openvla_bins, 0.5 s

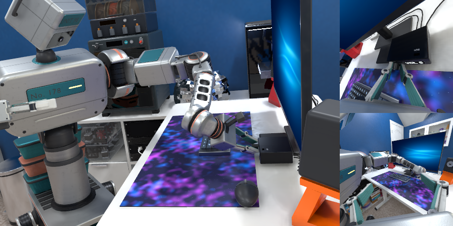R -354 -30 999, 87 -18 46, 47 3 -88, 144. L 282 111 1144, 76 33 56, -5 89 -46, 25. Camera 504, -12 -95 -29

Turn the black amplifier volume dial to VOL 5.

128 128 128 128 128 128 255 128 128 128 125 128 129 27
